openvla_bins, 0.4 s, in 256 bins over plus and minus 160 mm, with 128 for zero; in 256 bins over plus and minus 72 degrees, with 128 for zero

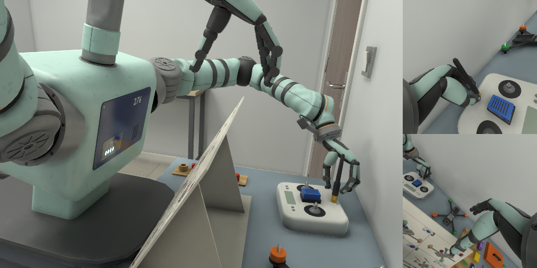R 40 -83 391, -12 93 34, 95 20 -23, 81, tips 13 -10 103, 18 89 104, 3 90 105. L 315 124 699, -26 96 2, -80 -23 56, 20, tips 13 -23 104, 20 -56 105, 5 -56 105. Base. Camera 402, 4 -95 -32

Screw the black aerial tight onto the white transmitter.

128 128 128 128 128 128 255 128 128 128 128 128 128 128 128 128 127 127 127 130 65 106 44 128 124 128 128 131 128 128 131 128 128 128 128
